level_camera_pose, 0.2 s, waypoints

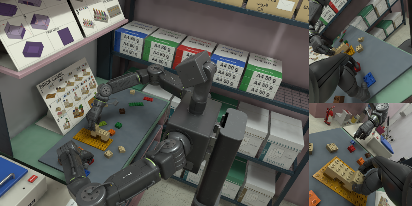R -181 935 1103, 0 100 0, -40 0 -91, 27, tips 13 19 104, 20 57 105, 6 58 105, -8 36 47, -18 35 43. L -177 968 854, 0 100 0, -39 0 -92, 26, tips 13 -13 91, 13 -66 91, 5 -36 62, -9 -34 55, -17 -33 50. Base. Camera 1024, 8 56 83, 99 -14 0
R455734526500600500460500409027t500500500i500500500m500500500r500500500l500500500 L456742463500600500461500408026t500500500i500500500m500500500r500500500l500500500 B500500500

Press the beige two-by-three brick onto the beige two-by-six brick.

R455734526500600500460500408028t500499500i500501500m500501500 Lm500500499r500501500
